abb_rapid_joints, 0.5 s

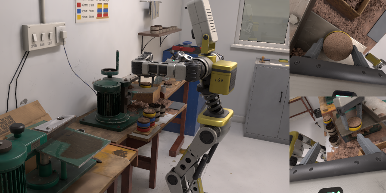R joints 15 59 -2 109 124 -82 120, 378 -219 1041, 4 91 -42, 100 -5 0, 100. L joints 88 10 -87 86 84 -77 13, 464 -65 964, 12 -23 -97, -89 -46 0, 75. Torso joints 415. Base. Camera -474 1751 1518, 44 -85 -30, -88 -47 5
T_ROB_R: MoveAbsJ [15.1,59.2,-1.8,109.4,123.6,-81.7,119.9], vmax, fine, tool0;
T_ROB_R: g_MoveTo 100.4;
T_ROB_L: MoveAbsJ [87.6,10.4,-87.4,85.7,84.1,-77.3,13.0], vmax, fine, tool0;
T_ROB_L: g_MoveTo 74.6;
Set_torso [414.9];
Set_base [0.0,0.0,0.0];

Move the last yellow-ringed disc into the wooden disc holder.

T_ROB_R: MoveAbsJ [15.1,59.2,-1.7,109.3,123.6,-81.7,119.9], vmax, fine, tool0;
T_ROB_L: MoveAbsJ [88.6,23.5,-84.0,101.0,87.9,-80.7,6.5], vmax, fine, tool0;
T_ROB_L: g_MoveTo 68.8;
Set_base [0.0,0.1,0.0];
